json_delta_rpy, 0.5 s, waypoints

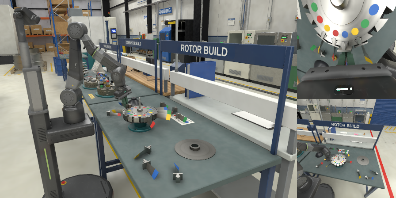R 384 -188 124, 22 10 -97, -91 -34 -25, 5. Base. Camera -52 -1519 593, 39 87 -29, 91 -42 -3

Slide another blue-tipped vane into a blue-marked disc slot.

{"arm": {"position": {"x": 0.0, "y": 0.6, "z": -25.2}, "rotation": {"roll": 0.1, "pitch": 0.0, "yaw": 0.1}, "grip": 0.00}, "base": {"forward": 0.0, "left": -0.1, "turn_left": 0.0}}
